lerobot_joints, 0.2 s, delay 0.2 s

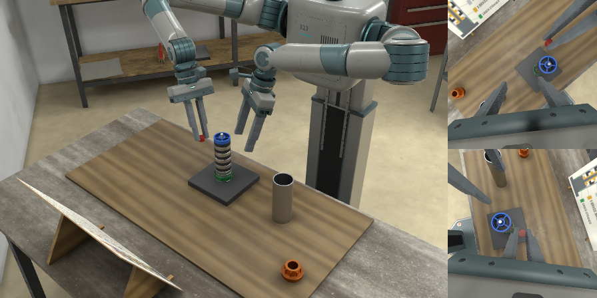R joints 114 38 -117 109 -75 50 -3, 613 -105 1107, 16 36 -92, 92 -38 1, 18. L joints 111 27 -104 115 -89 68 56, 573 31 1130, 24 -17 -96, -54 -84 1, 82. Torso joints 787. Base. Camera 1461 748 1913, -60 -54 -58, -65 76 -4
{"right_j1.pos": 114.3, "right_j2.pos": 37.7, "right_j3.pos": -117.0, "right_j4.pos": 109.4, "right_j5.pos": -74.6, "right_j6.pos": 50.1, "right_j7.pos": -3.1, "right_grip.pos": 14, "left_j1.pos": 110.8, "left_j2.pos": 26.6, "left_j3.pos": -103.5, "left_j4.pos": 115.0, "left_j5.pos": -88.7, "left_j6.pos": 68.2, "left_j7.pos": 56.0, "left_grip.pos": 64, "t1.pos": 786.6, "forward.pos": 0.0, "left.pos": 0.0, "turn_left.pos": 0.0}

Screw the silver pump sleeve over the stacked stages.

{"right_j1.pos": 121.4, "right_j2.pos": 32.8, "right_j3.pos": -118.9, "right_j4.pos": 119.5, "right_j5.pos": -82.9, "right_j6.pos": 47.8, "right_j7.pos": 27.1, "right_grip.pos": 7, "left_j1.pos": 111.3, "left_j2.pos": 28.5, "left_j3.pos": -107.9, "left_j4.pos": 106.7, "left_j5.pos": -81.7, "left_j6.pos": 76.2, "left_j7.pos": 78.9, "left_grip.pos": 64, "t1.pos": 786.9, "forward.pos": 0.0, "left.pos": 0.0, "turn_left.pos": 0.0}
